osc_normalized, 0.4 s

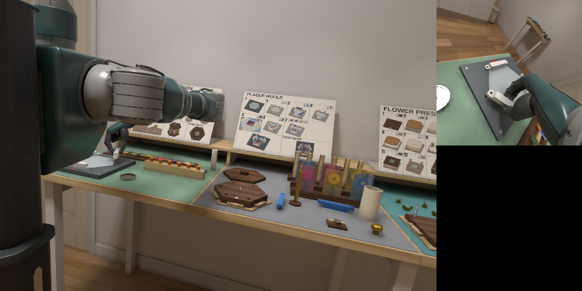R 505 95 67, 0 1 -100, -35 94 0, 12, tips 15 32 125, 24 59 126, 6 59 126, -10 43 56, -22 41 51. Base. Camera -441 -377 334, 98 7 -20, 10 -99 10

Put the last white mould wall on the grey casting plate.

[-0.003, 0.000, -0.040, 0.020, 0.011, 0.041, 1.00, 0.000, 0.000, 0.000, 0.000, 0.000, 0.000, 0.000, 0.000, 0.000, 0.000, 0.000, 0.000, 0.000, 0.000, 0.000, 0.000, 0.000, 0.000]
